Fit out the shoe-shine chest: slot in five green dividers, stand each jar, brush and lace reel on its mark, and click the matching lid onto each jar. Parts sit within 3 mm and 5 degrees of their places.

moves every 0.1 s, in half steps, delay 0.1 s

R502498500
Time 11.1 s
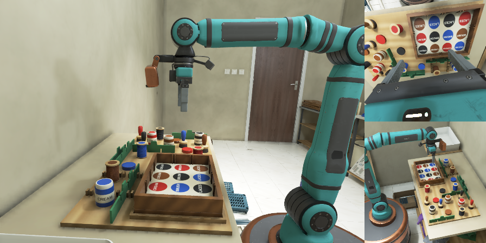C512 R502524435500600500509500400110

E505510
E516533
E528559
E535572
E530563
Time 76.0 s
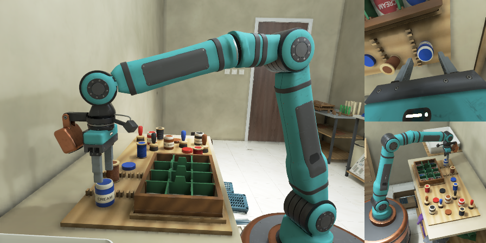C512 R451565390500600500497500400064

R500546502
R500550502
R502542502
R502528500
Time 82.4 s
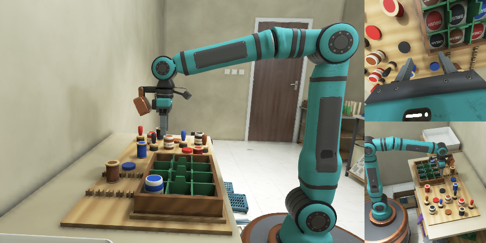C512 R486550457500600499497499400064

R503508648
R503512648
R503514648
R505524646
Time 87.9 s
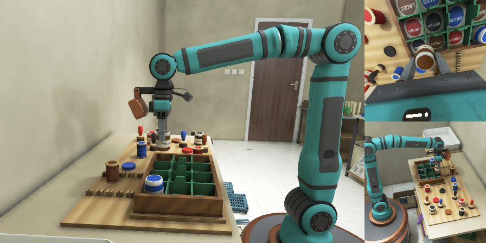C512 R486551432500600500497500400049

R501534466
hold
hold
hold
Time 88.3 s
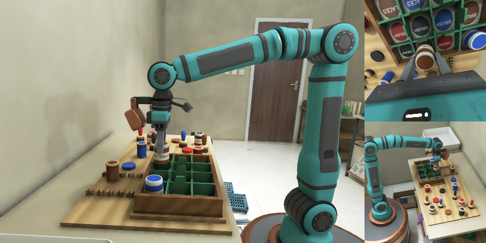C512 R486557423500600500497500400049

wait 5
R502508502
R502520502
R500540502
R500552500
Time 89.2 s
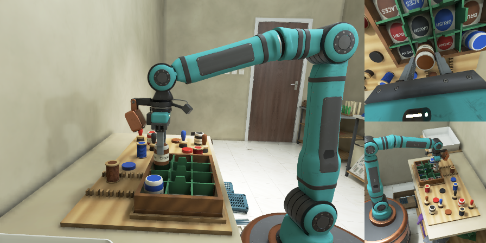C512 R486559423500600500497500400049

R502554500
R502544500
R504530500
R502518500
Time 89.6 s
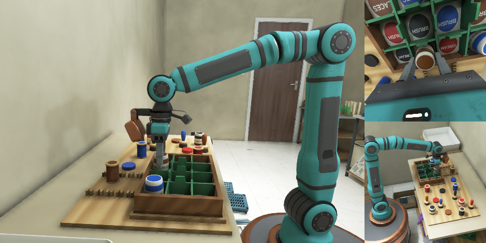C512 R486568423500600500497500400049

hold
hold
hold
R502500500502500500511
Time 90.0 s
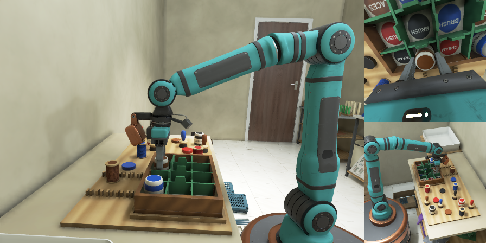C512 R486569423500600499497499400049

hold
hold
hold
R502484500
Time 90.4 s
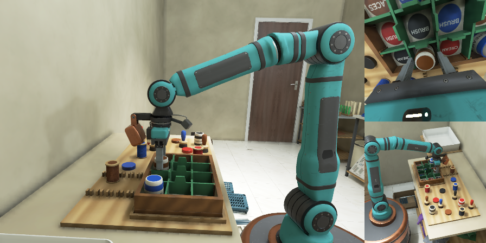C512 R486570423500600500497500400060

R502460502
R500430510
R497404524
R492402550
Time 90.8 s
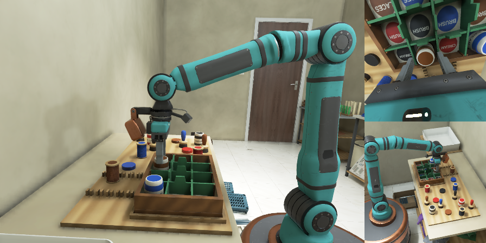C512 R486563424500600500497500400060

R483418583
R477448611500500500504
R474474627
R474490633
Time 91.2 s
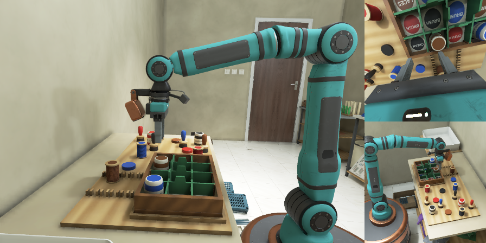C512 R483551437500600500497500400064

R474496635
R472498637
R472500637
R472500637
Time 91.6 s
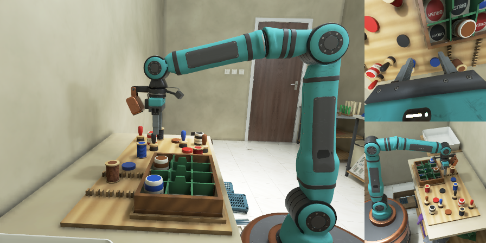C512 R478551458500600500497500400064

R472498635
R472500635
R472500635
R474504635
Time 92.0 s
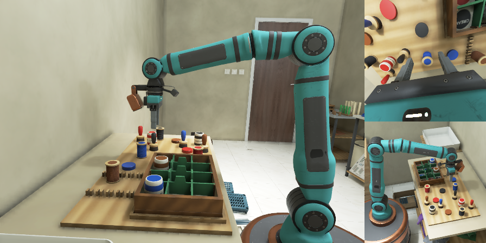C512 R473551483500600500497500400064

R474506635
R474510635
R474514635
R474524631
